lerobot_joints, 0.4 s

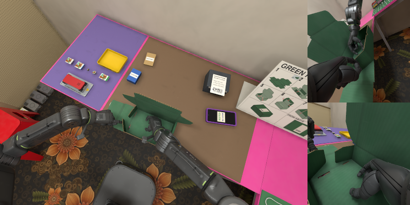R joints 83 26 -112 92 53 -25 79, 536 28 817, -16 41 -90, 94 35 -1, 21, tips 13 16 104, 13 62 105, 5 36 62, -9 33 55, -18 33 50. L joints 29 57 -38 113 74 -58 -18, 470 190 850, 4 -7 -100, -56 82 -8, 0, tips 27 -66 79, 24 -90 103, 4 -34 54, -9 -32 50, -19 -32 46. Torso joints 682. Base. Camera 430 -40 1556, 30 10 -95, 39 -92 2
{"right_j1.pos": 83.2, "right_j2.pos": 26.4, "right_j3.pos": -112.3, "right_j4.pos": 91.8, "right_j5.pos": 53.4, "right_j6.pos": -25.4, "right_j7.pos": 78.9, "right_grip.pos": 26, "right_thumb_x.pos": 12.6, "right_thumb_y.pos": 15.6, "right_thumb_z.pos": 104.3, "right_index_x.pos": 12.7, "right_index_y.pos": 62.5, "right_index_z.pos": 105.0, "right_middle_x.pos": 5.3, "right_middle_y.pos": 36.5, "right_middle_z.pos": 62.5, "right_ring_x.pos": -8.6, "right_ring_y.pos": 33.4, "right_ring_z.pos": 55.3, "right_little_x.pos": -18.1, "right_little_y.pos": 32.9, "right_little_z.pos": 50.0, "left_j1.pos": 29.4, "left_j2.pos": 56.6, "left_j3.pos": -38.0, "left_j4.pos": 113.2, "left_j5.pos": 74.2, "left_j6.pos": -57.7, "left_j7.pos": -18.4, "left_grip.pos": 0, "left_thumb_x.pos": 27.4, "left_thumb_y.pos": -65.8, "left_thumb_z.pos": 79.1, "left_index_x.pos": 23.7, "left_index_y.pos": -89.5, "left_index_z.pos": 102.9, "left_middle_x.pos": 4.2, "left_middle_y.pos": -34.1, "left_middle_z.pos": 53.8, "left_ring_x.pos": -8.6, "left_ring_y.pos": -31.7, "left_ring_z.pos": 49.5, "left_little_x.pos": -18.6, "left_little_y.pos": -31.7, "left_little_z.pos": 45.8, "t1.pos": 681.8, "forward.pos": 0.0, "left.pos": 0.0, "turn_left.pos": 0.0}

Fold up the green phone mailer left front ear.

{"right_j1.pos": 81.8, "right_j2.pos": 26.2, "right_j3.pos": -112.0, "right_j4.pos": 91.0, "right_j5.pos": 51.6, "right_j6.pos": -25.0, "right_j7.pos": 79.3, "right_grip.pos": 25, "right_thumb_x.pos": 6.8, "right_thumb_y.pos": 17.4, "right_thumb_z.pos": 103.6, "right_index_x.pos": 12.6, "right_index_y.pos": 64.6, "right_index_z.pos": 105.9, "right_middle_x.pos": 5.2, "right_middle_y.pos": 36.6, "right_middle_z.pos": 61.9, "right_ring_x.pos": -8.7, "right_ring_y.pos": 33.5, "right_ring_z.pos": 55.0, "right_little_x.pos": -17.9, "right_little_y.pos": 33.0, "right_little_z.pos": 50.3, "left_j1.pos": 40.1, "left_j2.pos": 45.6, "left_j3.pos": -44.2, "left_j4.pos": 104.6, "left_j5.pos": 78.3, "left_j6.pos": -68.6, "left_j7.pos": -31.3, "left_grip.pos": 0, "left_thumb_x.pos": 27.5, "left_thumb_y.pos": -65.5, "left_thumb_z.pos": 79.9, "left_index_x.pos": 24.1, "left_index_y.pos": -92.9, "left_index_z.pos": 101.7, "left_middle_x.pos": 4.2, "left_middle_y.pos": -34.1, "left_middle_z.pos": 53.7, "left_ring_x.pos": -8.6, "left_ring_y.pos": -31.7, "left_ring_z.pos": 49.4, "left_little_x.pos": -18.1, "left_little_y.pos": -31.5, "left_little_z.pos": 46.3, "t1.pos": 681.1, "forward.pos": 0.1, "left.pos": 0.0, "turn_left.pos": 0.0}
